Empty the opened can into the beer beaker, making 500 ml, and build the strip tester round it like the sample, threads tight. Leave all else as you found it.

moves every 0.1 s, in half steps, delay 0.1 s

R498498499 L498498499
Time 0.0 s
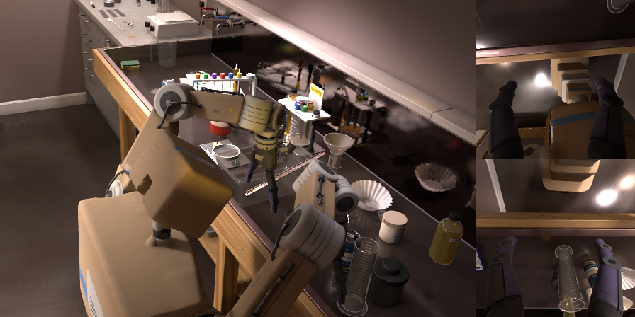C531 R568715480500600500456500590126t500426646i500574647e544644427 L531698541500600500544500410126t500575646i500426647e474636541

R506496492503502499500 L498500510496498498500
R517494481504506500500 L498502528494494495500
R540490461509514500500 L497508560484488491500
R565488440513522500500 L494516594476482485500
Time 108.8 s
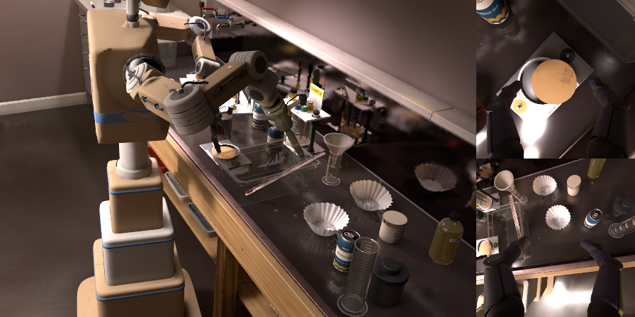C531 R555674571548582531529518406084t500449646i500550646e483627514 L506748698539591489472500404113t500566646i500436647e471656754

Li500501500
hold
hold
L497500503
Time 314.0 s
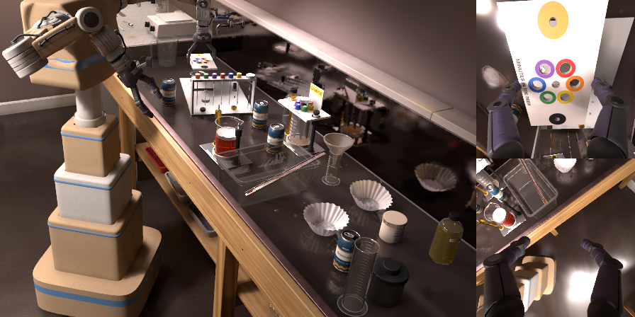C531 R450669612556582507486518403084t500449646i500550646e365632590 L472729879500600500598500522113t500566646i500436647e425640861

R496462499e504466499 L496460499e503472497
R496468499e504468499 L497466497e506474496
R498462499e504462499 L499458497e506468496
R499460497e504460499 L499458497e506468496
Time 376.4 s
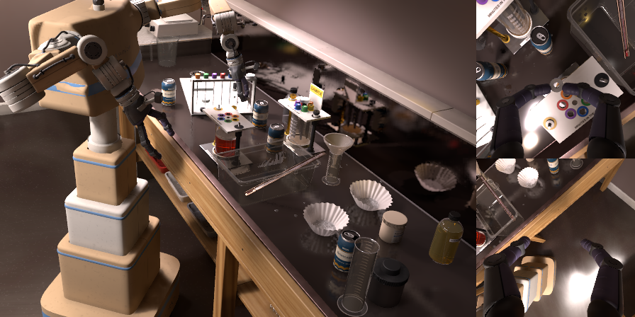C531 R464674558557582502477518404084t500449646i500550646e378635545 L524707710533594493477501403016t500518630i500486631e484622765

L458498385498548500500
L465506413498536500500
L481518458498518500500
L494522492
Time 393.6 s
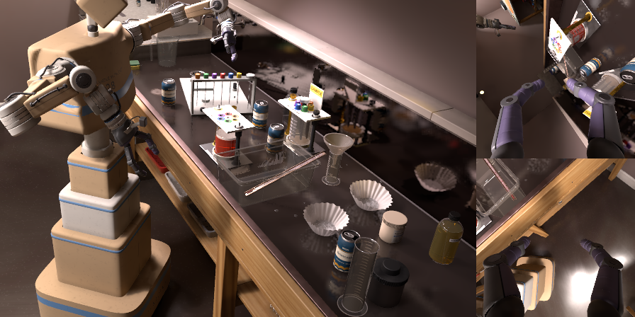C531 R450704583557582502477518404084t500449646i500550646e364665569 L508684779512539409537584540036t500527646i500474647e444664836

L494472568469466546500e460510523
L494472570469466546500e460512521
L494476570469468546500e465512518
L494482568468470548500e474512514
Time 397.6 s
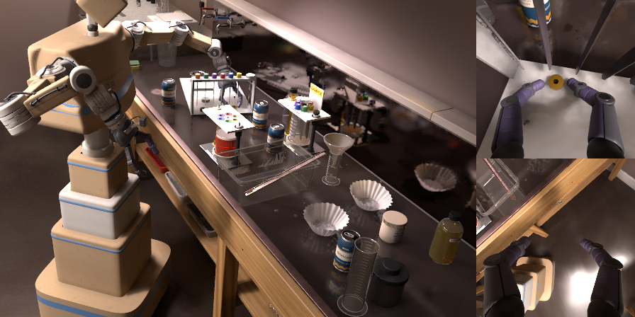C531 R450704583557582502477518404084t500449646i500550646e363665569 L515760813531569435410500457036t500527646i500474647e444683835

hold
hold
hold
Lt500495500i500505500
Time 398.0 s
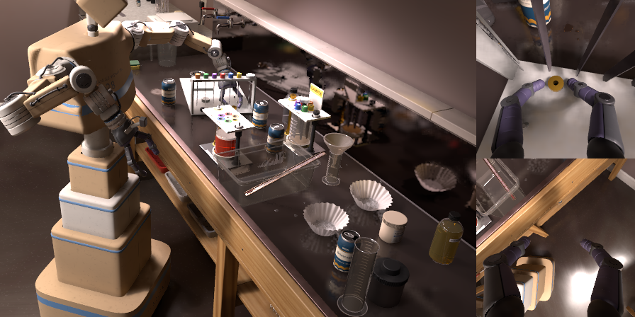C531 R450704583557582502477518404084t500449646i500550646e363665569 L515760813531569435410500457036t500527646i500474647e444683835

hold
Lt500495500i500505500
Lt500495500i500505500
Lt500495500i500505500
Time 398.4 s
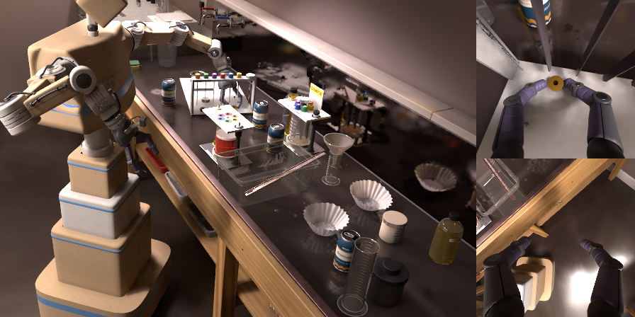C531 R450704583557582502477518404084t500449646i500550646e363665569 L515760813531569435410500457026t500522646i500479647e444683835

Lt500495500i500505500
Lt500496498i500507498
Lt500488495i500519492
Lt500481491i500529486
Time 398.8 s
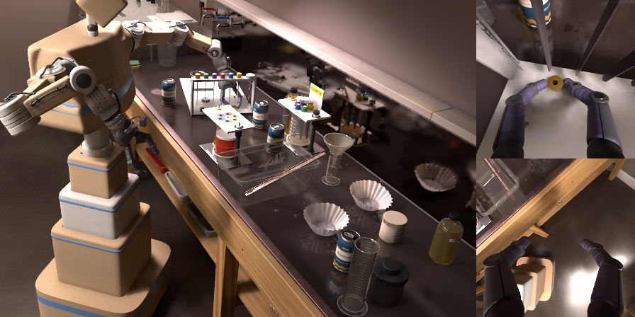C531 R450704583557582502477518404084t500449646i500550646e363665569 L515760813531569435410500457021t500519646i500481647e444683835

Lt500479490i500531484
L498496500t500478490i500529486
L498494501
L494490509
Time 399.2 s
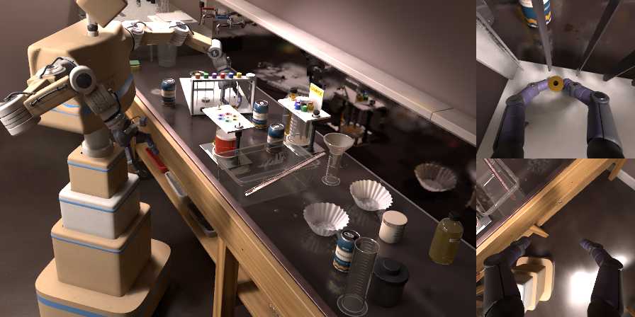C531 R450704583557582502477518404084t500449646i500550646e363665569 L515760813531569435410500457019t500518645i500483645e444683835

L487484522
L480474532
L477460538
L479442538
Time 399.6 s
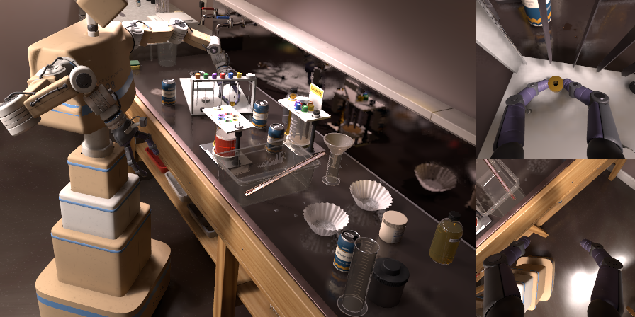C531 R450704583557582502477518404084t500449646i500550646e363665569 L512755819531569435410500456019t500518645i500483645e442680837

L482422531
L486402523497496497500
L489388512489492495500
L490378506483488494500
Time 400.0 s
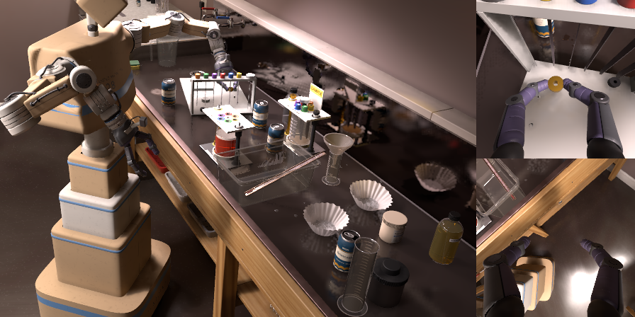C531 R450704583557582502477518404084t500449646i500550646e363665569 L510739825534568435411501454019t500518645i500483645e439674840

L494372501480484491500
L498372489481484492500
L505374479487488495500
L512396449502498500500
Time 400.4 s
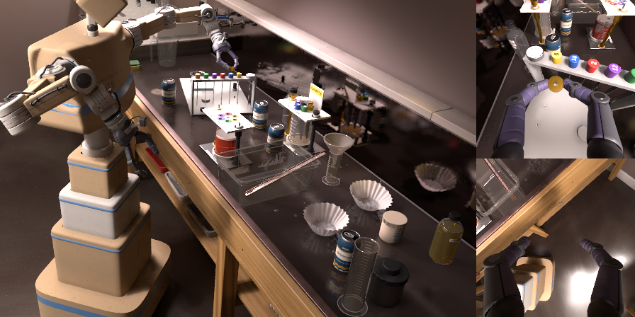C531 R450704583557582502477518404084t500449646i500550646e363665569 L510713824545557431417499444019t500518645i500483645e430669844

L521432410520512509500
L519470385526526512500e557462468
L505500376519540508500e558462464
L491516374509548504500e552468463
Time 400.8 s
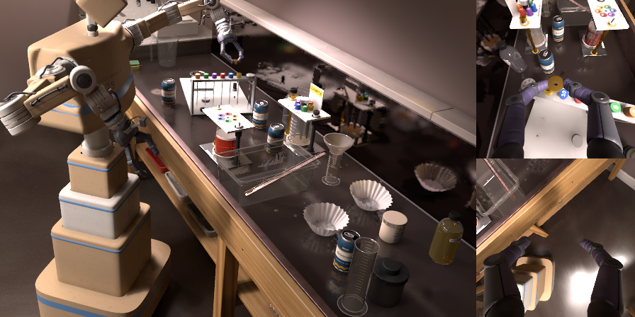C531 R450704583557582502477518404084t500449646i500550646e364665569 L513702805534568435411501454019t500518645i500483645e436664841

L480522376503552503500e550470461
L478516376500554500500e554474455
L477510373498552500500
L477504373498548501500
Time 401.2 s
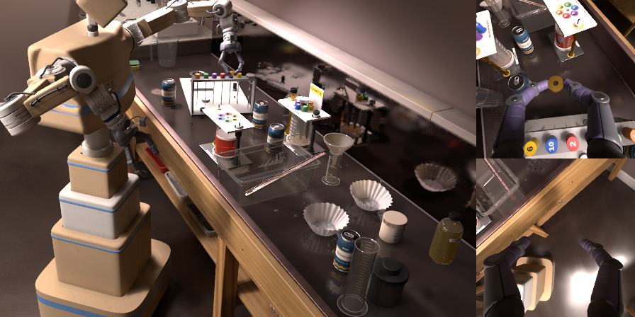C531 R450704583557582502477518404084t500449646i500550646e364665569 L509706776504571429400500495019t500518645i500483645e450656830

L477498371498544501500
L475494371496540499500
L474492375496536499500
L472490376498532500500
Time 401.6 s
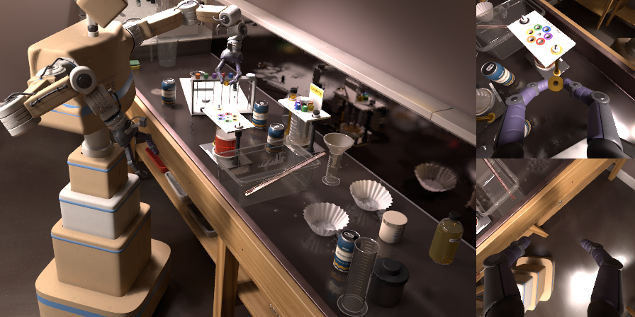C531 R450704583557582502477518404084t500449646i500550646e364665569 L504706751484570430402500522019t500518645i500483645e459655819

L472490376500528500500
L471496386498524500500
L474506403498518500500
L482516438498512500500
